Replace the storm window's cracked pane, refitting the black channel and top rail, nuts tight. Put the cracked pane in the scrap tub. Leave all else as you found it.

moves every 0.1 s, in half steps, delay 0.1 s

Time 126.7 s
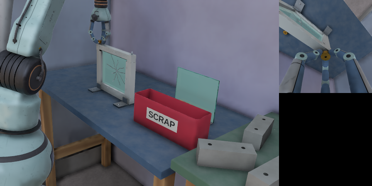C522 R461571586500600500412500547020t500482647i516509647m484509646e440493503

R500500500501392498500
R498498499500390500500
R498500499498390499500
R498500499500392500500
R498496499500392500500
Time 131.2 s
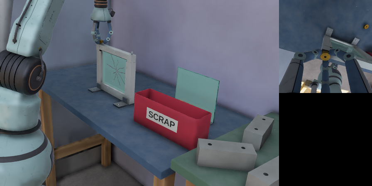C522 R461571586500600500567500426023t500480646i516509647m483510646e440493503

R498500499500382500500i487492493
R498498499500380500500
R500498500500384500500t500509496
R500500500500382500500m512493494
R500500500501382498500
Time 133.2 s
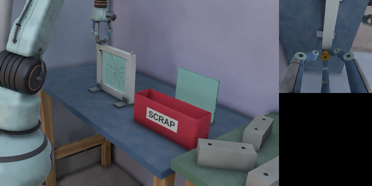C522 R460571586500600500412500452021t500481646i515509646m484509646e440493503

R500494500501388498500
R500496500501432498500
R500496500
hold
hold
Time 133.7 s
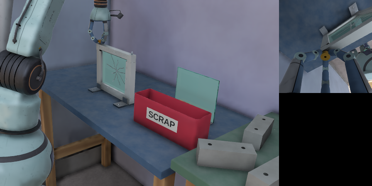C522 R460571586500600500459500409021t500482646i515509646m484509646e440493503

R500498500500502500500t500505498i494495497m507497497
R500502500500512500500t500499500i499500500m500499500
R500502500500552500500t500498500i502501500m498501500
R500500500500596500500t500496500i503502500m496502500
R500500500499614502500t500496500i503503500m496502500
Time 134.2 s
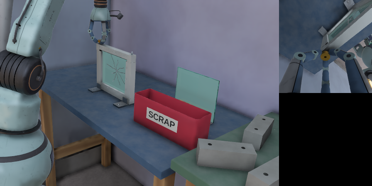C522 R460571586501600500427500431025t500479646i518510647m482511646e440493503

R500502500500618503500t500497500m497501500
R500502500500616500500i503502500
R500500500500616500500t500499500m499500500
R499500502500618500500
R500500500500620500500t500499500
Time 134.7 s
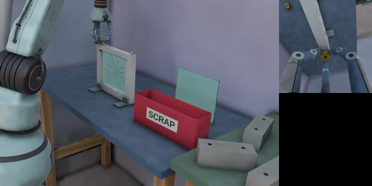C522 R460571586500600500406500535032t500476646i521512647m479512646e440493503

R500500500499620502500m499501500
R500500500499616502500
R500500500500616500500
R500500500500620500500
R500500500500616500500
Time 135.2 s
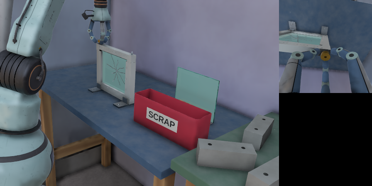C522 R460571586500600500490500600034t500475646i521513647m478513646e440493503

R500500500500618500500
R500500500502618501500
R500500500502620501500
R500500500500616500500
R500500500500616500500
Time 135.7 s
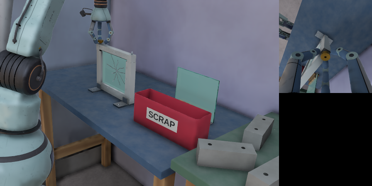C522 R460571586500600500585500552034t500475646i521513647m478513646e440493503

R500500500500618500500
R500500500500616500500
R500500500502618501500
R500500500502616501500
R500500500499616502500
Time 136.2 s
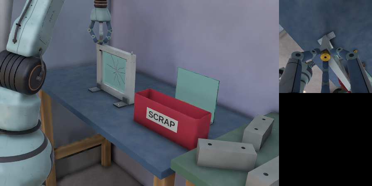C522 R460571586500600500584500446034t500475646i521513647m478513646e440493503

R500500500499618502500t500504500i496497500m504497500
R500500500500618500500
R500500500500610500500i496497500
R500500500500566500500t500504500i495498500m504498500
R500500500500512500500t500504500i495498500m504498500
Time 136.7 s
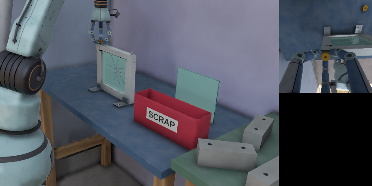C522 R460571586500600500504500400025t500480646i518510647m482510647e440493503

R500500500500450500500i499500500m502499500
R500500500500404500500t500501499i496498498m504498498
R500500500500388500500t500505497i491494495m509496495
R500500500501382498500t500509495i486491492m514493492
R500500500501384498500t500510496m514493493
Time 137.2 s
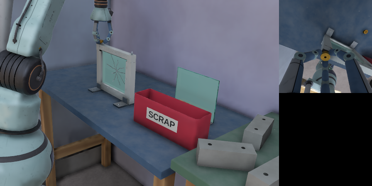C522 R461571586500600500576500435022t500481646i516509646m483509646e440493503

R498498499500384500500m514494493
R500498500500382500500
R500498500500382500500t500509496i488491493
R500498500500380500500
R500500500500382500500
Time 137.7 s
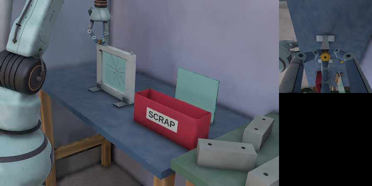C522 R460571586500600500592500540021t500481646i516508646m483509646e440493503

R500500500500384500500
R500500500501382498500
R500500500501382498500
R500500500500382500500
R500500500498384499500
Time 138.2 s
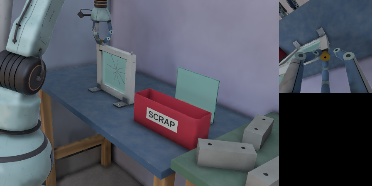C522 R460571586500600500505500600021t500481646i516507646m484509646e440493503

R500500500498384499500i487494494m513493494
R500498500500382500500
R500498500500380500500
R500500500501382498500
R500500500501382498500
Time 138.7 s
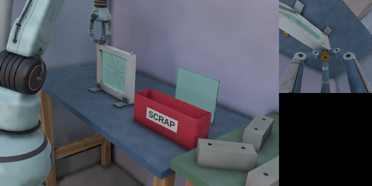C522 R460571586500600500412500548021t500481646i516508646m484509646e440493503

R500500500500382500500
R500500500500382500500
R500500500500384500500
R500498500500384500500
R500496500501384498500
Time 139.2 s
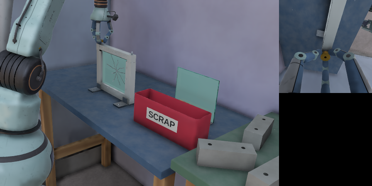C522 R460571586500600500418500443021t500481646i516508646m484509646e440493503

R500496500501388498500
R500496500500430500500
R500498500500476500500
hold
R500500500
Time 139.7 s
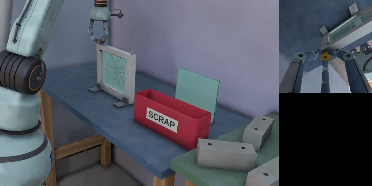C522 R460570586500600500459500409021t500481646i516508646m484509646e440493503

R500498500
R500490500
R499480502500502500500
R492470507500510500500
R482466517500520500500
R467478537500540500500
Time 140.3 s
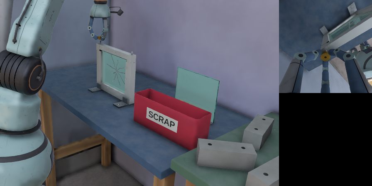C522 R459565587500600500454500411021t500481646i516508646m484509646e439493503

R452492554499560502500
R441508564499572502500
R439518567500576500500
R440534565500574500500
R443552562500572500500
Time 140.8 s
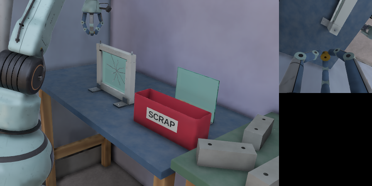C522 R445566603500600500411500454021t500481646i516508646m484509646e434502519

R456570552502558501500
R465582539502544501500
R479592524502530501500
R487600513502516501500
R495602506500506500500
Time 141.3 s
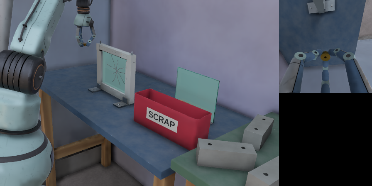C522 R435588614500600500400500496021t500481646i516508646m484509646e431512529

R499602502
R500600500
R500598500
R502586501
R500570500
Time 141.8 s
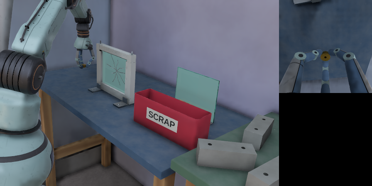C522 R435616615500600499400500497021t500481646i516508646m484509646e432520535

R500552500
R500530500
R500520500
R500514500t500507497i490495495m510495496
R500508500t500502499i496498499m503498499
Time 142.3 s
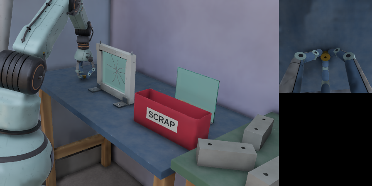C522 R435627615500600500400500497021t500481646i516508646m484509646e433524538

Rt500499500i501500500m499500500
Rt500497500i503502500m497501500
Rt500495500i505503500m496503500
Rt500491500i509505500m493505500
Rt500494500i507505500
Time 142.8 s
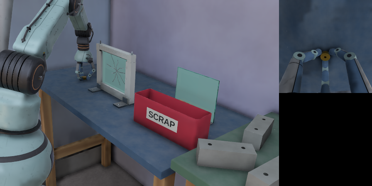C522 R435627615500600500400500497029t500477646i519510646m480511646e433524538

Ri504503500m496503500
Rm499501500
hold
hold
R500488500
R501474498500502500500t500493500i506503500m494503500
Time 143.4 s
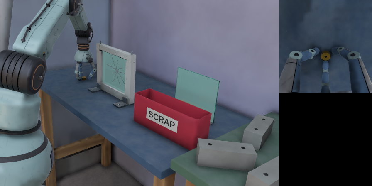C522 R435627615500600500400500497040t500472646i524514646m476514647e433524537

R502450497500512500500t500488500i510506500m490505500
R505430494500524500500m491505500
R508408489500540500500
R511396486500552500500
R513396487500556500500
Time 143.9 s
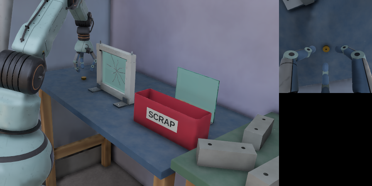C522 R436608613500600500402500521062t500461646i534519647m466519647e433513530

R513394487499558502500
R512392484499560502500
R513396483500560500500
R520400477500562500500
R527414471499564502500
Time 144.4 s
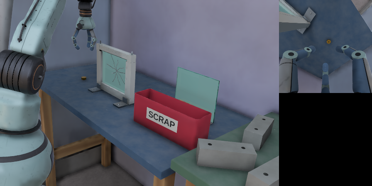C522 R440579609500600501429500570063t500460646i534520647m466519647e433504521

R538430461499566502500
R545446454497568500500
R551464446497568500500
R556478440500568500500
R561490433500566500500
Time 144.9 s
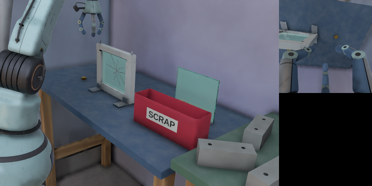C522 R452564596500600500485500599063t500460646i534520647m466519647e438495508

R563500430499566502500
R566504430499566502500
R569504427498566499500
R566504430498566499500
R564506433500564500500
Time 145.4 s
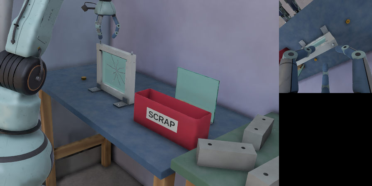C522 R470564576500600501547500588063t500460646i534520647m466519647e441488493

R554514443500554500500
R542526454498542499500
R525544474497524500500
R509556492t500505501i495497500m505497500
R500548500t500511501i490494500m511494500
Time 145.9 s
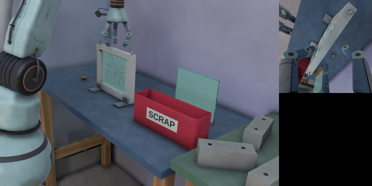C522 R481571564499600500577500564063t500460646i534520647m466519647e443487489

R499532502501500498500t500511500i490494500
R500512500t500513500i490494500m511494500
Rt500503499i497499499m503498499
R500500500t500507498i492496497m508495497
Rt500510496i488493495m513492494
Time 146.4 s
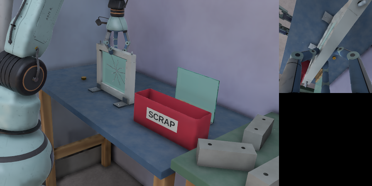C522 R481577564500600501577500564038t500473647i524514646m477514647e443488489

Rt500512495i486491494m515491493
Rt500512495i489492495m512492494
Rt500513495m509491495
Ri492492496m508491496
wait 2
R500490500
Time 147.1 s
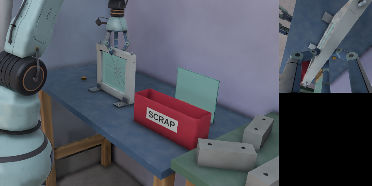C522 R481577564500600501577500564029t500475646i518512645m483512645e444488489

R500476500i492491496m507490496
R500454500
R500436500
R498430499i493490496m507489496
R497436498
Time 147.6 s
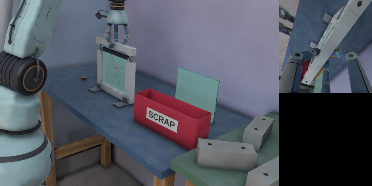C522 R481566564500600501577499564029t500475646i518512645m483512645e442486487

R490468493
R484502488
R474534478
R464558468i494490496m506490495
R456572462
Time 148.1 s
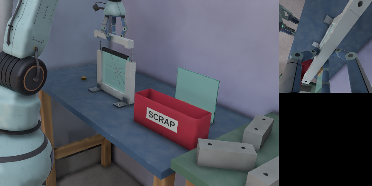C522 R476565560500600501577499564029t500474646i518511645m483511645e439484482

R454576462
R453582459i495490496m505490496
R453578459
R452580458
R452580458
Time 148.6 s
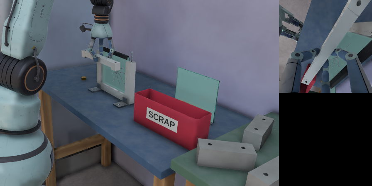C522 R463587549500600501577499564029t500474647i518511645m483511645e436482477

R455580460m504490496
R456580462
R461584468
R471584475i489494495m511494495
R482578484
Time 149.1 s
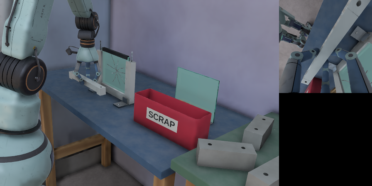C522 R451610539500600501577499564029t500473647i518511645m482510645e438484483

R492562494
R498542499t500513495i492492495m509491495
R500526500
R500516500
R500512500498500499500t500510496i495494497m506493496
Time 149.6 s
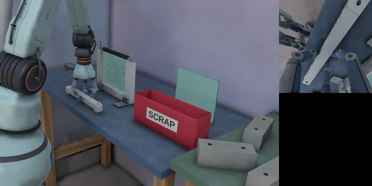C522 R449624538500600501577500564027t500474646i515511644m485512645e441488491

Rt500503499i498498499m502498499
R500502500t500499500i501501500m499501500
Rt500497500i503502500m497502500
Rt500495500i505502500m496502500
Rt500491500i512505501m488505501
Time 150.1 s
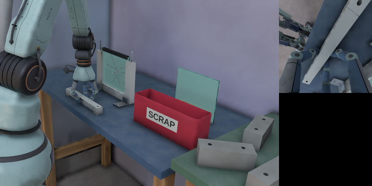C522 R449625538500600500577500564032t500472647i517513644m483514645e441488492

Rt500494500i511504502
Rt500497500m491503502
Ri504501501m495501501
Ri502500501
hold
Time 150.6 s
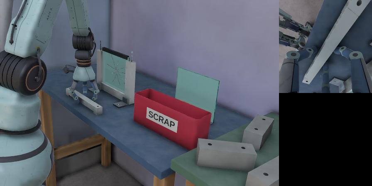C522 R449625538500600500577500564053t500465647i529517647m471518647e441488492

Ri501500500
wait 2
R502490501
R502474501
R503452502
R508434506t500505500i496498500m504497500
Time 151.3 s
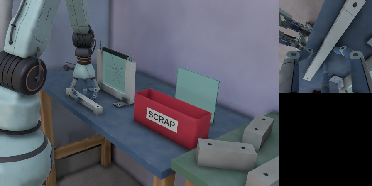C522 R450619538500600500577500564053t500465647i529517646m470518647e440486488

R519418517
R531408526t500505500i496498500m504497500
R535406529t500503499i497498499m504498499
R537406531499502502500t500507498i492495497m509495497
R537406531t500503499i498498499m503498499
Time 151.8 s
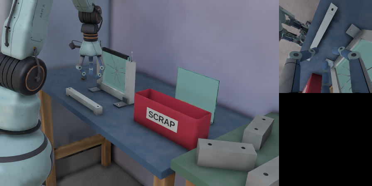C522 R458594545500600500577500563039t500472646i524514646m477514646e436482476

R539408532500500500500t500505499i494497498m506497498
R541410536t500497501i504502502m496502502
R545416540
R555434547
R563454553i502501501
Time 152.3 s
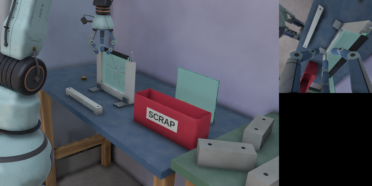C522 R470571555500600500577500564039t500472646i524514646m476514647e437483478

R556482548m499501500
R547500541500498500500
R527512523
R510516510
R503510502
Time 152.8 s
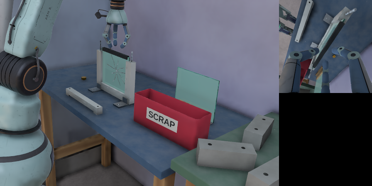C522 R480571564499600500577501564041t500472646i525514647m475514647e443487488

hold
hold
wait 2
R500508500
R500516500
R500526500
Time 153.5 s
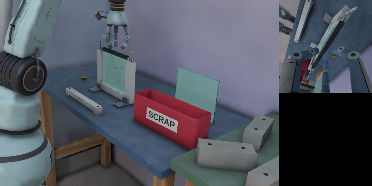C522 R480572564500600500577500564041t500472646i525514647m475514647e443487488

R499530502t500505500i495497500m505497500
R499526502t500511500i489494500m510494500
R500518500t500511500i489494500m510494500
R501510498t500506500i495497499m505497499
Rt500504498i494497497m506497497
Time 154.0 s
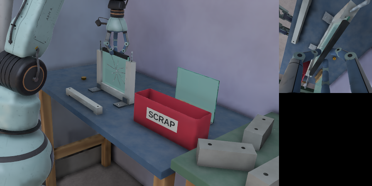C522 R480579564499600500577500564021t500482646i516509647m484510647e444488490

Rt500507497i491495495m509494495
Rt500508497i489493495m511493495
Ri491494496m509494496
Rt500507497
Ri493495496
